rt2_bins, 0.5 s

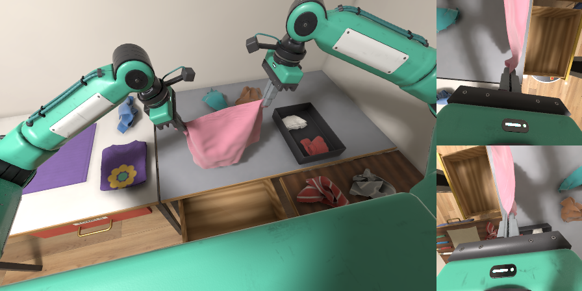R 508 -239 1148, 0 18 -98, 100 2 1, 2. L 507 13 1097, 6 -30 -95, -100 6 -8, 2. Base. Head -12 54. Camera 127 -17 1508, 57 -12 -81, -21 -98 0

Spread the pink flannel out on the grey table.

0 119 126 116 127 128 128 248 115 133 149 149 139 145 248 128 128 128 128 128
